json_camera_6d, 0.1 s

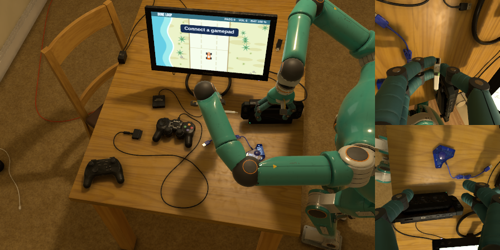R 300 -32 1396, -9 58 81, -100 -4 -7, 78, tips 0 -48 146, 12 47 146, -12 47 146. L 127 -53 1514, 30 24 92, 8 -97 23, 2, tips 0 10 144, 12 -10 146, -12 -10 146. Base. Camera 2097, -6 -56 -83
{"right": {"position": [0.300, -0.032, 1.396], "rotation": [0.008, 0.814, -0.581, -0.996, -0.044, -0.074], "gripper": 0.078, "thumb": [0.000, -0.048, 0.146], "index": [0.012, 0.047, 0.146], "middle": [-0.012, 0.047, 0.146]}, "left": {"position": [0.127, -0.053, 1.514], "rotation": [-0.950, -0.001, 0.312, 0.077, -0.970, 0.230], "gripper": 0.002, "thumb": [0.000, 0.010, 0.144], "index": [0.012, -0.010, 0.146], "middle": [-0.012, -0.010, 0.146]}, "base": [0.000, 0.000, 0.000]}

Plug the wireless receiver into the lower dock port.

{"right": {"position": [0.316, -0.047, 1.413], "rotation": [0.353, 0.781, -0.516, -0.934, 0.260, -0.246], "gripper": 0.078, "thumb": [0.000, -0.048, 0.146], "index": [0.012, 0.047, 0.146], "middle": [-0.012, 0.047, 0.146]}, "left": {"position": [0.133, -0.071, 1.533], "rotation": [-0.964, 0.046, 0.261, 0.064, -0.916, 0.397], "gripper": 0.000, "thumb": [0.000, -0.018, 0.127], "index": [0.012, 0.014, 0.133], "middle": [-0.012, 0.013, 0.134]}, "base": [0.000, 0.000, 0.000]}
